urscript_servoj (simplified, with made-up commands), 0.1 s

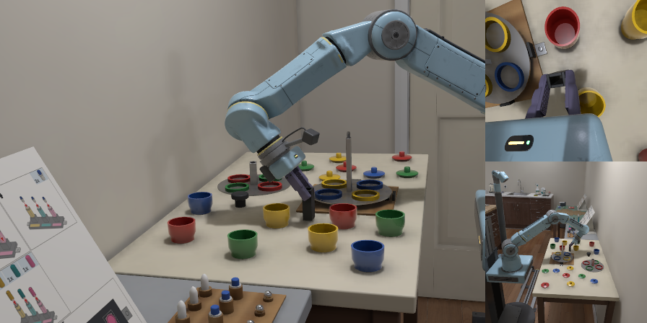R joints -24 52 3 70 -21 109 -10, 525 277 922, -59 3 -81, 7 100 -1, 24. Torso joints 489. Base. Camera 270 1438 1287, 30 -92 -24, -95 -30 -6
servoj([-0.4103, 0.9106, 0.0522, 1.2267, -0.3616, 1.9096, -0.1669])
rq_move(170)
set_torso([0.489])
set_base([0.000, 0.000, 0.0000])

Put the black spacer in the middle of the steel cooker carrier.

servoj([-0.3931, 0.8634, 0.0561, 1.2477, -0.3962, 1.9534, -0.1996])
rq_move(255)
